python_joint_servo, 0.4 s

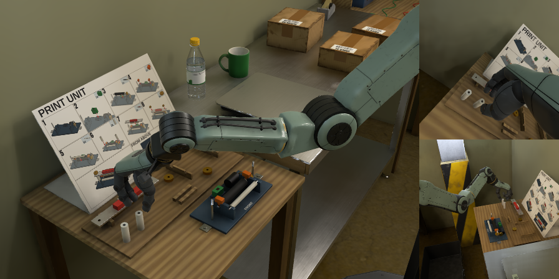R joints -3 41 63 -28 -80 50, 808 -42 59, -1 0 -100, 67 -74 -1, 29, tips 19 32 149, 31 80 150, 9 80 150, -13 48 80. Torso joints 718. Base. Camera 815 840 813, -17 -81 -56, -98 22 -2
arm.servo_j([-0.057, 0.708, 1.091, -0.497, -1.393, 0.881])
arm.gripper.move(0.029)
arm.move_thumb(0.019, 0.032, 0.149)
arm.move_index(0.031, 0.080, 0.150)
arm.move_middle(0.009, 0.080, 0.150)
arm.move_ring(-0.013, 0.048, 0.080)
torso.move(0.718)
base.move(0.000, 0.000, 0.000)

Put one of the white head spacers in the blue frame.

arm.servo_j([-0.059, 0.705, 1.049, -0.509, -1.350, 0.916])
arm.move_thumb(0.020, 0.032, 0.149)
arm.move_ring(-0.013, 0.048, 0.079)
